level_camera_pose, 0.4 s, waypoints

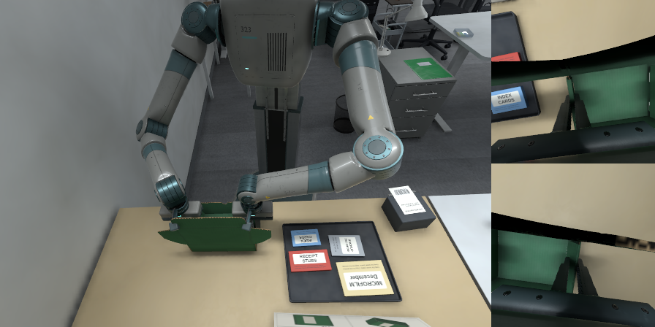R -272 825 419, 1 100 -1, -100 1 3, 18. L -41 837 415, -1 100 0, -100 -1 3, 9. Base. Camera 883, -7 74 67, 100 9 0
R432706355501600499400501503018 L490709354499600500400499503009 B500500500

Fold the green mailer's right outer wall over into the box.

R431708355500600500400500503009 L491712354500600500400500503000
